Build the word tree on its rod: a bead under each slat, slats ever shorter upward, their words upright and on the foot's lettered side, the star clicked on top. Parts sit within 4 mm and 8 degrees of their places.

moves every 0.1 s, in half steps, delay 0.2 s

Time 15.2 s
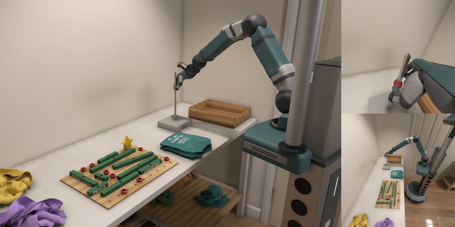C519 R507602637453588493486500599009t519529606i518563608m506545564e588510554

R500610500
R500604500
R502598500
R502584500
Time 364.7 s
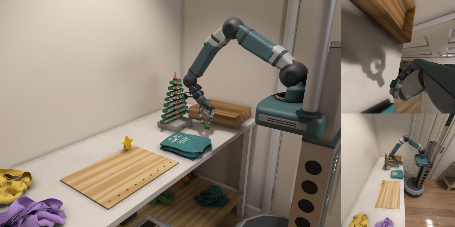C519 R551636603489585448599515505007t515531624i516560625m507545563e574518593

R514530514508520487500
R503530504503506494500
R500532498
R498532498
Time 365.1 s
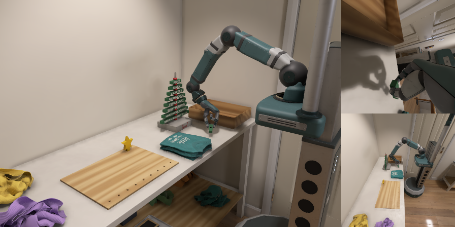C519 R557643609492589456599501483007t515531624i516560625m507545563e574523598

R500530498
R500522500502500502500
hold
hold
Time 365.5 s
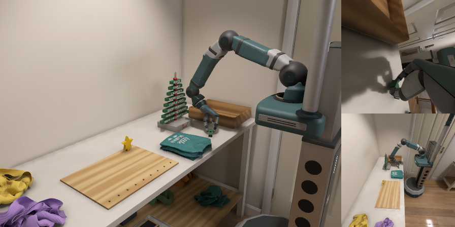C519 R557650608493589456598500483007t515531624i516560625m507545563e572530599

hold
hold
Rt502511497
hold
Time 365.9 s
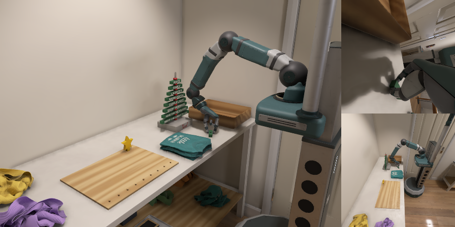C519 R557651609492590457598500483007t515531624i516560625m507545563e572529599

hold
Rt501506499i500495499
Rt499500500i500499500
Rt500498500i500502500
Rt500496500i500504500
Rt500493500i500508500m500500502
Ri500507500m500497504
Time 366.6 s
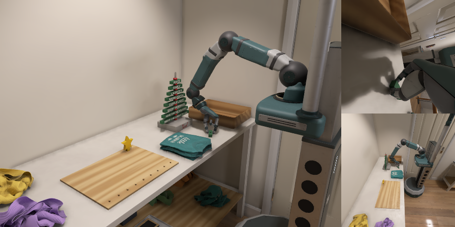C519 R557651609492590457598500483010t515528624i516562625m507545563e572529599

Rt501497500m500499507
Rm500500506
Rt500501500m500501506
Rm500500505
